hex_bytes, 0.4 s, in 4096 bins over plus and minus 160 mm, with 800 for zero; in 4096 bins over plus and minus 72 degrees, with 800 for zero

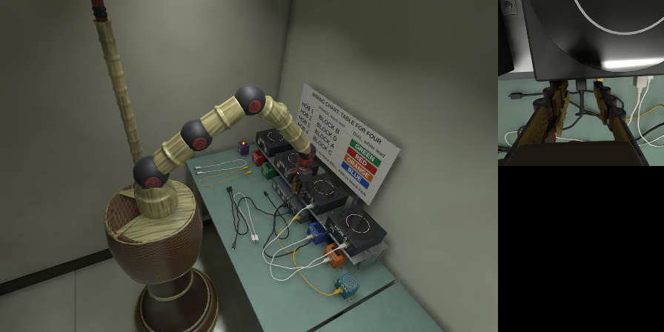R 327 986 947, 5 100 1, 43 -2 -90, 38. Base. Camera 1164, 4 65 76, 100 -7 0

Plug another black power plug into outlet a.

8017FF7E68008008009EB800800800
